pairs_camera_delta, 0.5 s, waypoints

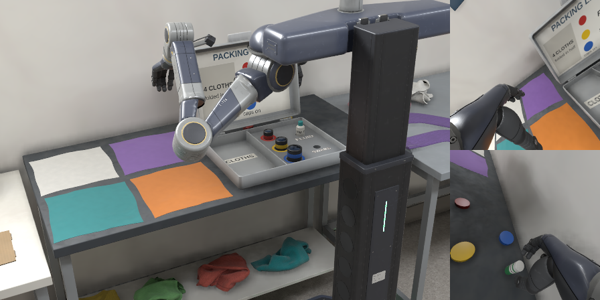R 259 -254 2347, 3 89 45, -94 -12 32, 42, tips 15 18 124, 23 75 126, 6 75 125, -10 40 66, -21 39 59. L -150 -169 1749, 3 89 45, 43 39 -81, 96, tips 15 12 123, 21 -106 124, 4 -106 125, -13 -107 122, -28 -104 102. Base. Camera 924, -3 -89 -45

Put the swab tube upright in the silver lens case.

R: position x=+1 y=+28 z=+15 rotation rx=+0.0 ry=+0.0 rz=+0.0 grip=-7 thumb thumb_x=+0 thumb_y=+6 thumb_z=+0 index index_x=+0 index_y=-4 index_z=+0 middle middle_x=+1 middle_y=-3 middle_z=+0 ring ring_x=+0 ring_y=+0 ring_z=+0 little little_x=+0 little_y=+0 little_z=+0 | L: position x=+0 y=+0 z=+0 rotation rx=-0.1 ry=+0.0 rz=+0.0 | base forward=+0 left=+0 turn_left=+0.0
